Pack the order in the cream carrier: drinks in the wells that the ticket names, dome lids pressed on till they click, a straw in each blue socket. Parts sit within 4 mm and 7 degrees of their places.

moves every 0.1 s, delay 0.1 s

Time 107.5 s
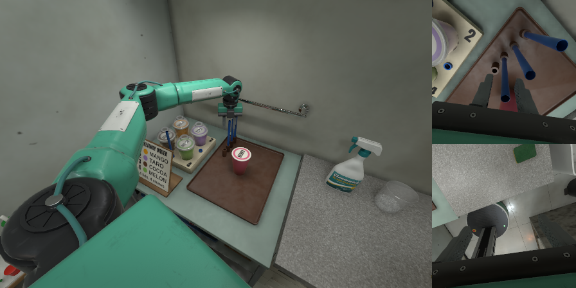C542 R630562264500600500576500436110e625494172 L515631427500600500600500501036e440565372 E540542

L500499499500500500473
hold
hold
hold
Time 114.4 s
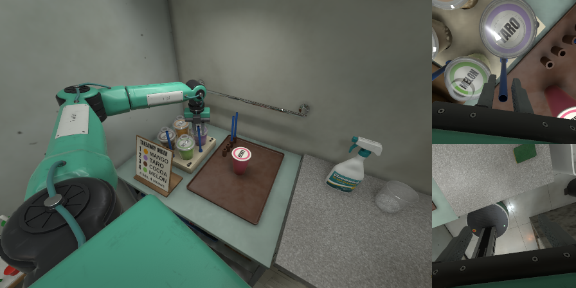C542 R630562265500600500576500436110e626494172 L479630415500600500600500501026e405561360 E540542

L500492498
L500483498
L499473499
L500468499501500500500
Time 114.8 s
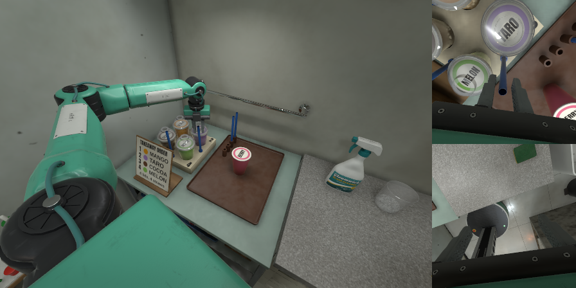C542 R630562265500600500576500436110e626494172 L479624415500600500600500501026e404560360 E540542

L506471501501501500500
L514477504502502500506
L526483510504504500500
L536488515505505500506
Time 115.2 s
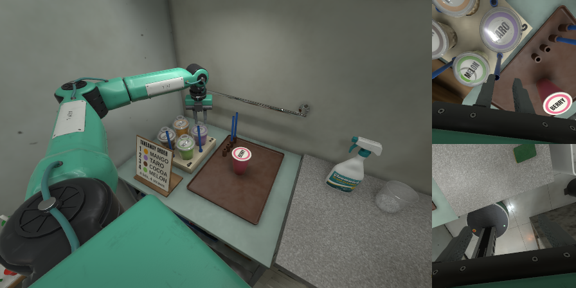C542 R630561265500600500576500436110e626494172 L485614418500600503600500498032e409558362 E540542

L543491517505505500500e539496518
L546494518505505500500e543496516
L546497518506505500500e544496515
L545499518506505499500e543501513
